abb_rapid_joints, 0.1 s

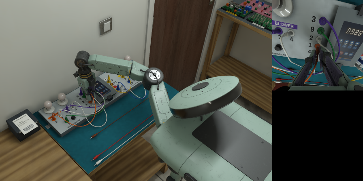R joints 38 108 -86 77 -69 105 31, 775 18 937, -13 -2 -99, 18 -98 0, 11. Torso joints 584. Base. Camera -166 676 2112, 48 -52 -70, -70 -71 5
MoveAbsJ [38.1,108.5,-85.7,77.0,-69.0,104.5,31.2], vmax, fine, tool0;
g_MoveTo 10.7;
Set_torso [584.0];
Set_base [0.0,0.0,0.0];

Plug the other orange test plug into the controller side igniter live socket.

MoveAbsJ [38.2,108.1,-85.9,77.4,-69.2,104.1,31.3], vmax, fine, tool0;
g_MoveTo 1.9;
Set_base [-0.1,0.0,0.0];
